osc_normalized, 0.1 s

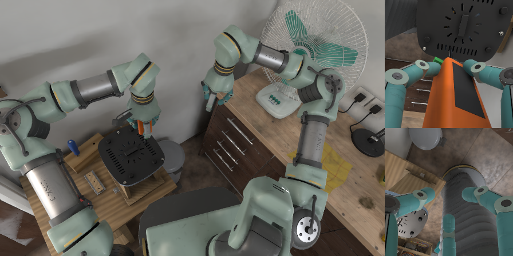R 474 -148 472, 0 0 -100, -92 -39 0, 41, tips 0 -29 147, 25 14 147, -25 14 147. L 431 94 438, -1 0 -100, 46 89 0, 37, tips 0 29 145, 18 -10 145, -25 -16 146. Base. Camera 27 130 1066, 50 -25 -83, -26 -96 13

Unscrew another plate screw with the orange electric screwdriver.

[0.000, -0.003, 0.000, 0.000, 0.000, 0.000, 0.41, 0.000, 0.000, 0.000, 0.000, 0.000, 0.000, 0.000, 0.000, 0.000, -0.047, -0.048, -0.054, 0.002, -0.006, 0.013, 0.69, 0.000, 0.000, 0.000, 0.000, 0.000, 0.000, 0.000, 0.000, 0.000, 0.000, 0.000, 0.000]
